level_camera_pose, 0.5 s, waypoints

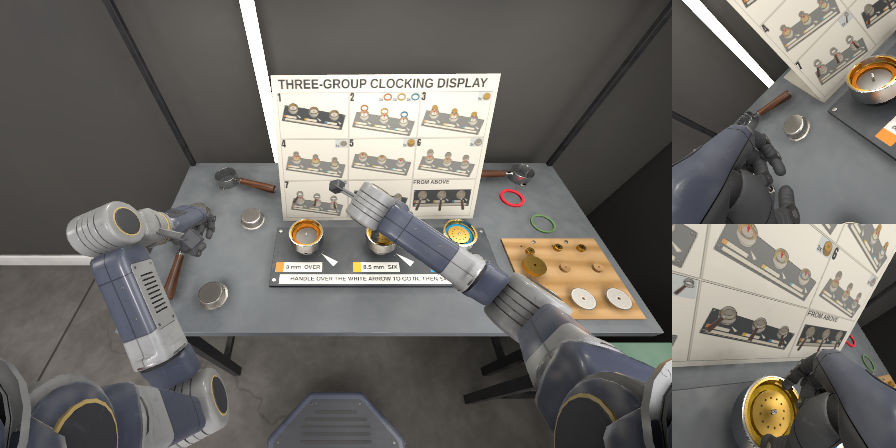R 123 591 425, 0 100 0, 64 0 77, 36, tips 15 12 125, 15 82 126, 6 44 72, -10 41 62, -21 39 57. L -292 539 349, 0 100 1, -19 1 -98, 4, tips 18 -33 106, 18 -61 108, 7 -43 74, -10 -40 66, -21 -39 60. Base. Head 0 53. Camera 659, 0 80 60, 100 0 0
R531648356500600500564500577036t500500500i500500500m500500500r500500500l500500500 L427635337500600501481501402004t500500500i500500500m500500500r500500500l500500500 B500500500 E500500

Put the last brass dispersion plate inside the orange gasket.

R544640354500600500568499573045t501494500i500506500m500500502r500500504l500501502 L427635337500600500481500402005m500499500
